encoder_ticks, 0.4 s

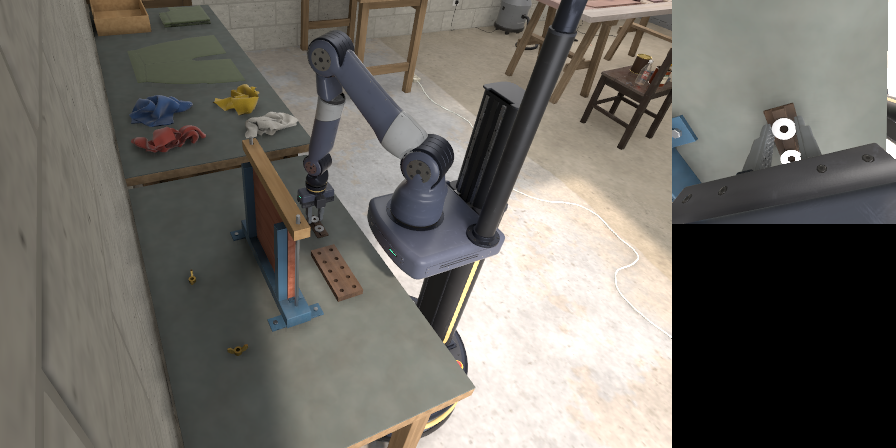R joints 55 61 110 0 9 34, 248 -271 784, 0 0 -100, -100 -2 0, 29. Torso joints 588. Base. Camera 728 778 1789, -35 -66 -67, -91 42 7
2676,2747,3294,2051,2150,2430,29,588,0,0,2048

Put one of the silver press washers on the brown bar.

2676,2736,3297,2050,2157,2431,0,588,0,0,2048
